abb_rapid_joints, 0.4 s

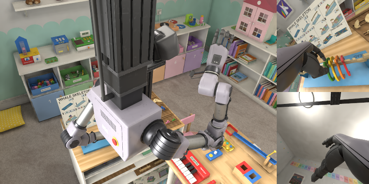R joints 57 6 132 -152 57 -170, 461 -76 909, 87 49 4, -3 -3 100, 96, tips 15 -12 123, 26 105 124, 5 106 125, -16 106 122, -40 102 103. L joints -48 3 117 -37 -79 109, 105 398 113, 0 4 -100, 11 -99 -4, 12, tips 15 -28 124, 22 -66 125, 5 -44 67, -12 -41 59, -28 -39 53. Torso joints 633. Base. Camera -400 -594 1388, 48 60 -64, 79 -61 2
T_ROB_R: MoveAbsJ [57.4,5.8,131.8,-151.8,57.3,-169.9], vmax, fine, tool0;
T_ROB_R: g_MoveTo 96.0;
T_ROB_R: Set_thumb [15.0,-12.1,123.1];
T_ROB_R: Set_index [25.9,105.5,124.4];
T_ROB_R: Set_middle [5.0,106.4,125.3];
T_ROB_R: Set_ring [-16.1,106.2,121.7];
T_ROB_R: Set_little [-39.7,102.0,103.2];
T_ROB_L: MoveAbsJ [-47.5,3.5,117.4,-37.2,-79.3,108.9], vmax, fine, tool0;
T_ROB_L: g_MoveTo 12.4;
T_ROB_L: Set_thumb [14.9,-27.7,124.3];
T_ROB_L: Set_index [22.2,-66.2,125.3];
T_ROB_L: Set_middle [5.0,-44.0,67.0];
T_ROB_L: Set_ring [-11.6,-41.4,58.9];
T_ROB_L: Set_little [-27.6,-39.5,53.5];
Set_torso [633.2];
Set_base [0.0,0.0,0.0];

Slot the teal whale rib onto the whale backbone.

T_ROB_R: Set_thumb [15.0,-12.0,123.1];
T_ROB_R: Set_index [25.9,105.4,124.4];
T_ROB_R: Set_ring [-16.1,106.2,121.8];
T_ROB_L: MoveAbsJ [-48.0,3.7,121.3,-36.9,-81.5,106.2], vmax, fine, tool0;
T_ROB_L: g_MoveTo 13.1;
T_ROB_L: Set_thumb [15.0,-26.5,124.3];
T_ROB_L: Set_index [22.0,-65.5,125.3];
T_ROB_L: Set_middle [5.0,-44.0,73.0];
T_ROB_L: Set_ring [-11.4,-39.6,65.9];
T_ROB_L: Set_little [-27.5,-38.4,58.9];
Set_base [-0.1,0.0,0.0];
